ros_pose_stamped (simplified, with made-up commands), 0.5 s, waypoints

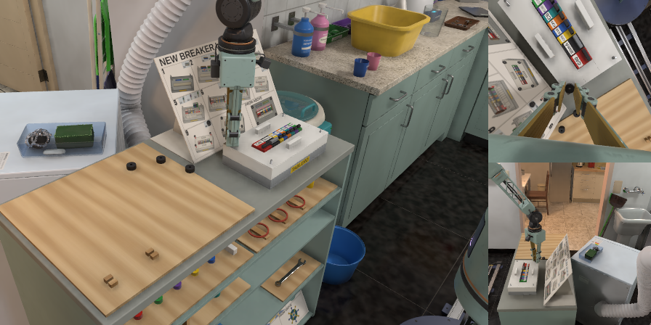R 747 274 929, 0 0 -100, -73 68 0, 23. Base. Camera 84 1038 1511, 52 -65 -55, -75 -65 6
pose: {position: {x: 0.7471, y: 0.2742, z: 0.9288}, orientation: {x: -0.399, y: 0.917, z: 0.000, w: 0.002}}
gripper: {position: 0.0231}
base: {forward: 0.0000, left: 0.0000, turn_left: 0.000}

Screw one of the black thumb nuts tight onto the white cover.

pose: {position: {x: 0.7470, y: 0.2743, z: 0.9288}, orientation: {x: -0.301, y: 0.954, z: 0.000, w: 0.001}}
gripper: {position: 0.0334}
base: {forward: 0.0000, left: -0.0002, turn_left: 0.000}
